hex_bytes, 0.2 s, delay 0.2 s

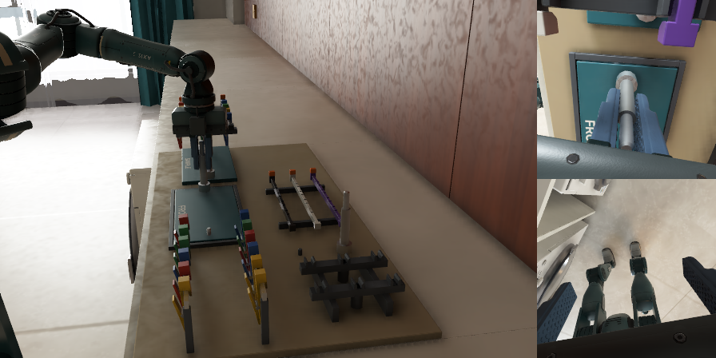R -363 223 324, 0 100 0, -58 0 -82, 110. L -150 393 1074, 0 100 0, 100 0 0, 15. Base. Camera 481, -1 37 93, 100 2 0

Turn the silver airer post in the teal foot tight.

800800800800800800000800800800800801CFAFFF800800800
